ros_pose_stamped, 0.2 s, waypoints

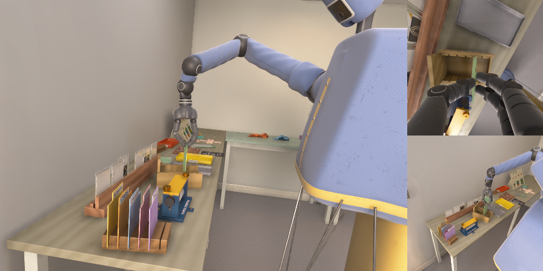R 657 -180 197, -10 2 -99, -88 -47 8, 0, tips 0 -10 176, 15 10 178, -15 9 177. Camera 300 844 428, 25 -95 -17, -96 -27 9
pose: {position: {x: 0.6571, y: -0.1803, z: 0.1968}, orientation: {x: 0.856, y: -0.515, z: -0.048, w: 0.015}}
gripper: {position: 0.0000}
thumb: {thumb_x: 0.0000, thumb_y: -0.0099, thumb_z: 0.1762}
index: {index_x: 0.0152, index_y: 0.0101, index_z: 0.1776}
middle: {middle_x: -0.0152, middle_y: 0.0091, middle_z: 0.1775}

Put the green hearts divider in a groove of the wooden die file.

pose: {position: {x: 0.6534, y: -0.1701, z: 0.1634}, orientation: {x: 0.855, y: -0.518, z: -0.016, w: 0.032}}
thumb: {thumb_x: 0.0000, thumb_y: 0.0010, thumb_z: 0.1711}
index: {index_x: 0.0152, index_y: 0.0017, index_z: 0.1743}
middle: {middle_x: -0.0152, middle_y: 0.0008, middle_z: 0.1743}
